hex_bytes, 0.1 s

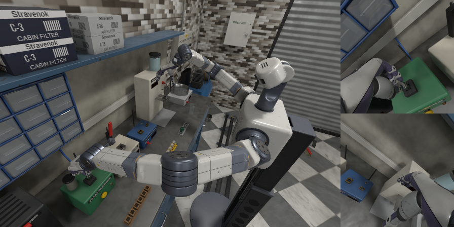R -4 408 943, 0 100 0, -91 0 41, 96, tips 15 -12 123, 21 106 124, 4 106 125, -13 107 122, -28 104 102. L -335 644 420, -4 100 2, 91 5 -41, 2, tips 14 -39 124, 23 -58 125, 6 -54 125, -10 -43 56, -22 -42 51. Camera 848, 4 57 82, 100 -7 0

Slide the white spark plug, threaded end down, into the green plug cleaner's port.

800800800800800800000800800800800800800800800800800800800800800800800802820800800800FFF800800800800800800800800800800800800800800800
